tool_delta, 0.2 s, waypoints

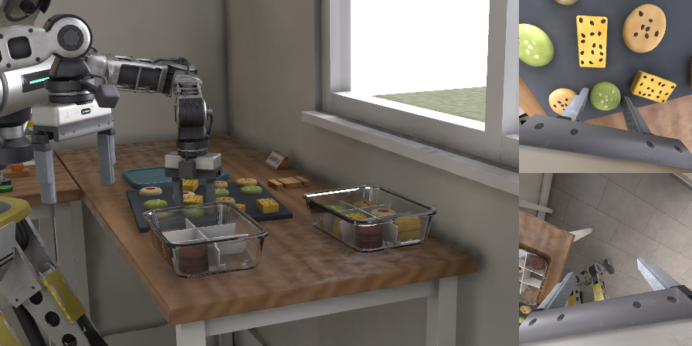R -264 268 1116, 1 100 0, -50 0 -86, 110. L -149 460 1662, 0 100 0, 96 0 -29, 59. Base. Camera 1268, -1 22 97, 100 3 0

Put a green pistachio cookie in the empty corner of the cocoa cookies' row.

R500500500 L500500500500500500496 B500500500
